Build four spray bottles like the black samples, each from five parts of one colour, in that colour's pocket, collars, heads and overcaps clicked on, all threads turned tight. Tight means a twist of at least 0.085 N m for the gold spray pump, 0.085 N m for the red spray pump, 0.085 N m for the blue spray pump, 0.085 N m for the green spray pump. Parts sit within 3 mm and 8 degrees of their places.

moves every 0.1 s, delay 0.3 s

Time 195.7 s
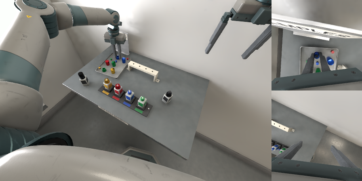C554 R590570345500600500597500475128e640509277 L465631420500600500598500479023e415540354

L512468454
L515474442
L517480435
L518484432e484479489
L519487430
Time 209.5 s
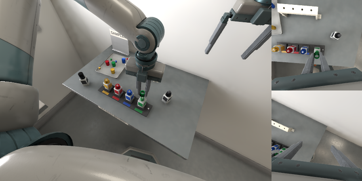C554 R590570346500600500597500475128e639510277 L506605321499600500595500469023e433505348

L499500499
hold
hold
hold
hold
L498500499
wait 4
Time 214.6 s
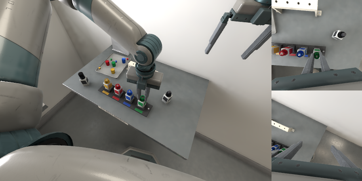C554 R590570346500600500597500475128e639510277 L507615321500600500595500469023e437511351

hold
L499499500
L499493500
L499486500
L497476501
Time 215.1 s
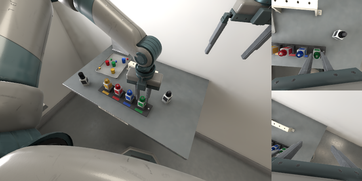C554 R590570346500600500597500475128e639510277 L506616321500600500595500469035e437511351

L493469504
L484470514e470484490
L474475525500500500487
L462486537
L454494544
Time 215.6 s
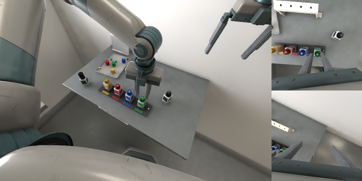C554 R590570346500600500597500475128e639510277 L505609322500600500595500469035e434508350

L450502548
L449506549
L450508550e446520488
L450508550e451520487
L450508550e455518486
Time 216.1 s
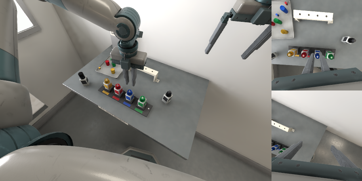C554 R590570346500600500597500475128e640510277 L490604338500600500595500468022e413508346

L449508549e460518486
L449508550e465519487
L449508550e469517487
L450508550e474517489
L450508550e479515491
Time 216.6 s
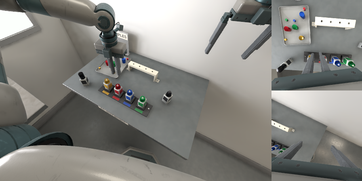C554 R590570346500600500597500475128e640510277 L470608358501600499595499468022e392516340

L450509549e483515493
L451512549e488515496
L454516545e492517499
L460520541e496518502
L471523529e500515504
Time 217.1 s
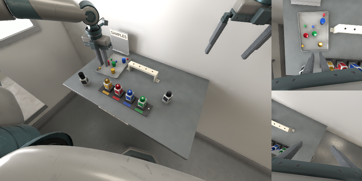C554 R590570346500600500597500475128e640510277 L449612379500600499595499468022e380523335

L482524518
L492519508
L498513503
L500507500
hold
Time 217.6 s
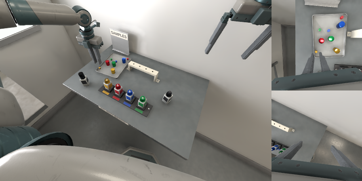C554 R590570346500600500597500475128e640510277 L436621393500600499595500469022e378529335

hold
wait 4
L502498499
hold
hold
hold
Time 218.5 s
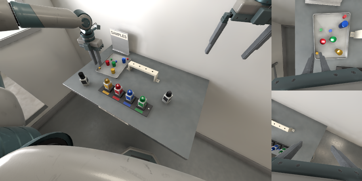C554 R590570346500600500597500475128e640510277 L436624393500600500595500469022e378531335

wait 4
L500502498
L500505498
L500510498
L500514498
L500515498
L500514498
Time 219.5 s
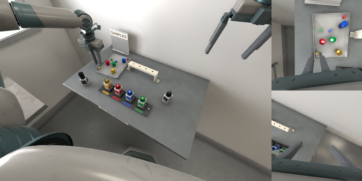C554 R590570346500600500597500475128e640510277 L436624393500600500595500469022e378531336

L500510499
L500506499
hold
hold
hold
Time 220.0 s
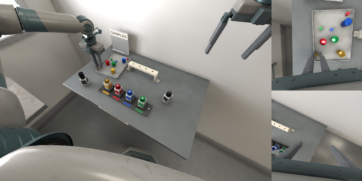C554 R590570346500600500597500475128e640510277 L436630393500600500595500469022e378534336

L500499499500500500478
hold
hold
hold
L501496499
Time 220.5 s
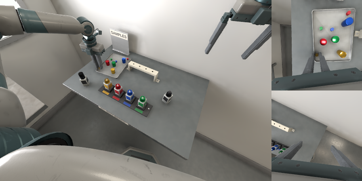C554 R590570346500600500597500475128e640510277 L436631393500600500595500469012e378535337

L501490499
L503482493500499500500e500490498
L508474484500498500500
L515469471500496500500
L521465459500495500500
L526464450500494500500
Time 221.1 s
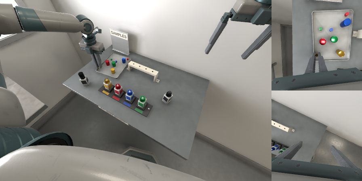C554 R590570346500600500597500475128e640510277 L436628392500600500595500469012e378534336

L528465445499493500500e497480492
L529467443499492500500e499478493
L529468442499492500500
L529470443499492500500
L527473445499493500500
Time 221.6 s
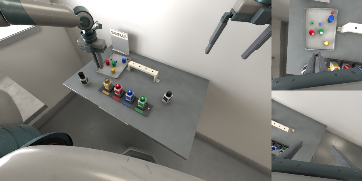C554 R590570346500600500597500475128e640510277 L446614375500600501597500477012e375526332

L524480453499494499500
L519489463
L513499475
L507504486499499500500
L503506494
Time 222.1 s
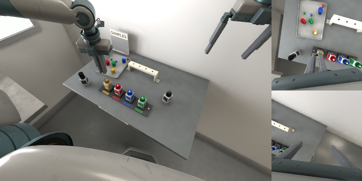C554 R590570346500600500597500475128e640510277 L456603354500600501599500487012e376518330

hold
hold
hold
hold
hold
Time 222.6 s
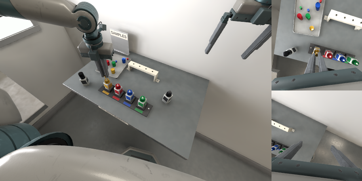C554 R590570346500600500597500475128e640510277 L459605350500600500599500488012e378517332

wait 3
L499501499e502498501
L499504499
L500506499
L500507498
L500507499
L500506499
L500506499
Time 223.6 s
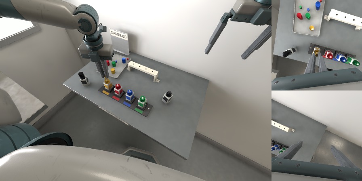C554 R590570346500600500597500475128e640510277 L459607350500600500599500488012e378517332

L500505499
L500506499
L500506499
L500506499
L500506499
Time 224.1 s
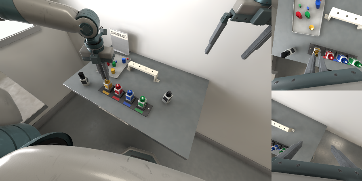C554 R590570346500600500597500475128e640510277 L459610349500600500599500488012e378519333

L499507499
L500505499
L499503499
L500500499
L499496499
L500493499
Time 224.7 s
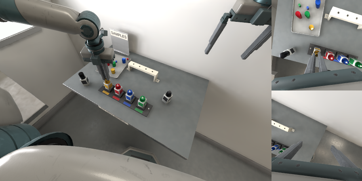C554 R590570346500600500597500475128e640510278 L459611350500600501599500488012e379520333

hold
L500494498
hold
hold
hold
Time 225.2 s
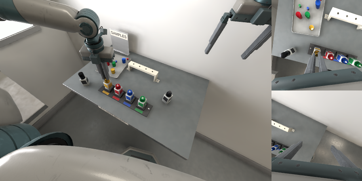C554 R590570346500600500597500475128e640510277 L459609349500600500599500488012e378519332

hold
hold
L500502499
L500505499
L500505499
L500503499500500500513
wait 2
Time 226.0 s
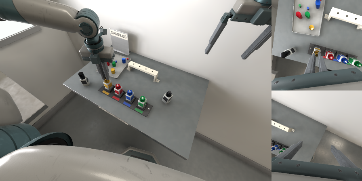C554 R590570346500600500597500475128e640510277 L459609349500600500599500488012e378519333

hold
L500498499
L500493500
L501488502
L504484510e506491501
L508483521500500500497e512490505
L514488537e522493513
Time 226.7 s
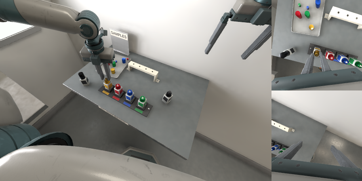C554 R590570346500600500597500475128e640510277 L459610349500600500599500488025e378520333

L519495550e530498520
L522504559e536503525
L523510562e539507526
L523513563e541512527
L523514563e542514526
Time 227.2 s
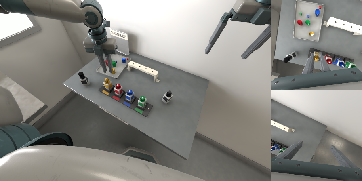C554 R590570346500600500597500475128e640510277 L462605360500600500599500488022e384517336

L523513564e545516526
L523514564e547518525
L523515564e550521524
L523516563e552523522
L521517558e552526520
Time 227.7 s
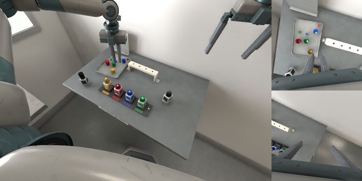C554 R590570346500600500597500475128e640510277 L472610385500600499599500488022e400520346

L519518551e549527517
L514519538e540525513
L509518526
L504515514
L502511505
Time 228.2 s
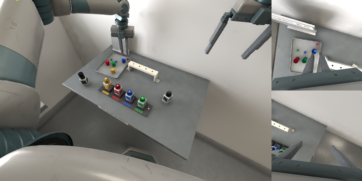C554 R590570345500600500597500475128e640509277 L481616410500600499599500488022e420529354

L500507501
hold
hold
hold
hold
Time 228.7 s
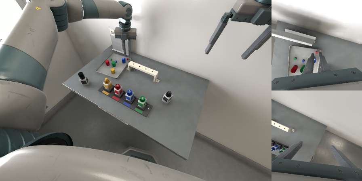C554 R590570345500600500597500475128e640510277 L483622417500600500599500488022e426535356

hold
hold
hold
L498499499
hold
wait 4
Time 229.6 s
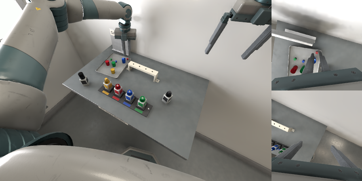C554 R590570345500600500597500475128e640510277 L483623417500600500599500488022e426535356

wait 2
L500502499
L500506499
L500511499
L500515499
L500516499
L500515499
L499511499
L499506499
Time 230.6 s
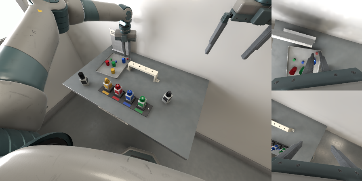C554 R590570345500600500597500475128e640510277 L483626417500600500599500488022e426537356

hold
hold
L500500498500500500478
hold
hold
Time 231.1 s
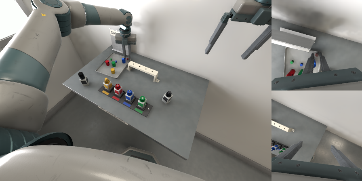C554 R590570345500600500597500475128e640510277 L483631417500600500599500488022e427540357

hold
L499498499
L499493499
L499486499
L500474498e502485498
L499465495
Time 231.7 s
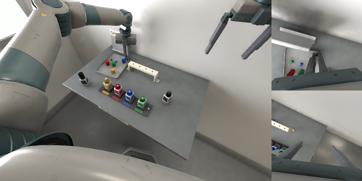C554 R590570345500600500597500475128e640510277 L483631417500600500599500488012e427540357

L498461484
L496462469
L494468453
L493473441e465473486
L492479434e464474484
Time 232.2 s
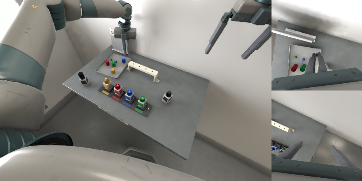C554 R589570345500600500597500475128e640510277 L483620415500600501599500488012e425533356

L492482430e466478484
L492484429e468481484
L492485428e471483484
L492486429e474483484
L492486428e477485485
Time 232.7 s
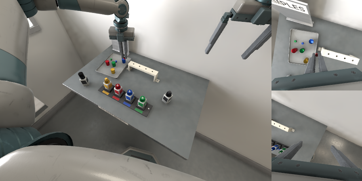C554 R590570345500600500597500475128e640510277 L480610391500600501599500488012e410521350

L492486428e481486486
L492487429e482488487
L492489432e486488488
L493493437e489490490
L494499449e494494494
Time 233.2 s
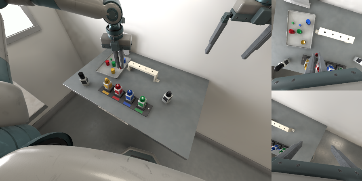C554 R590570346500600500597500475128e640510277 L477604363500600501599500488012e398514343

L496504462e497498498
L498508478
L499508489
hold
L500503498
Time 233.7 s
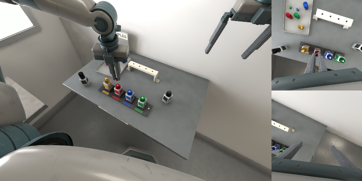C554 R590570346500600500597500475128e640510277 L475603342500600501599500488012e394510339

hold
hold
hold
hold
L499499499
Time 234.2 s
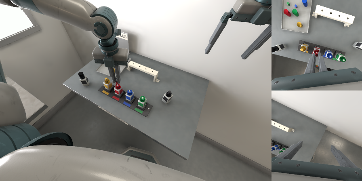C554 R590570346500600500597500475128e640510277 L475605340500600500599500488012e394511339

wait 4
L500502499
L499504499
L499506499
L499507499
L499507499
L500506498
L500506499
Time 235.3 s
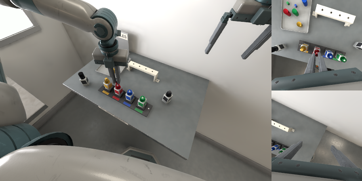C554 R590570346500600500597500475128e640510277 L474606340500600500599500488012e394511340

L500505499
L500506499
L500506499
L500506499
L499507499
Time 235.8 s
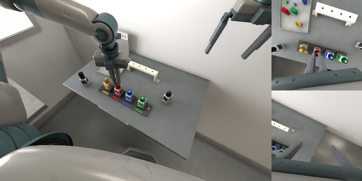C554 R590570346500600500597500475128e640510277 L474609340500600500599500488012e394513341

hold
hold
L499503499
L499500499
L499496499
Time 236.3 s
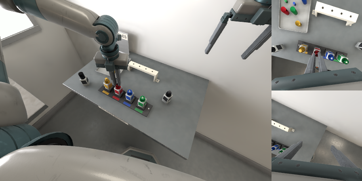C554 R590570346500600500597500475128e640510278 L475610340500600500599500488012e395514341

L499493499
hold
L499494498
hold
hold
hold
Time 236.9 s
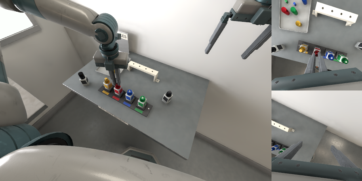C554 R590570346500600500597500475128e640510277 L474609340500600500599500488012e394513340

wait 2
L500502499
L500504499
L500504499
L500502499500500500513
hold
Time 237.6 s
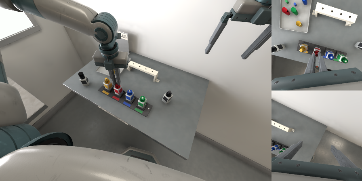C554 R590570346500600500597500475128e640510277 L474609340500600500599500488012e394513340

hold
hold
L499498499
L499494500
L499488503
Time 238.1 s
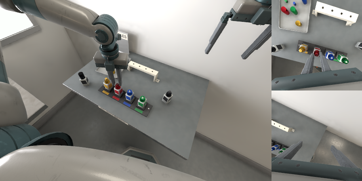C554 R590570346500600500597500475128e640510277 L474610340500600500599500488025e394514341

L498484512e496492495
L496484524
L493490540
L490498553
L488506562
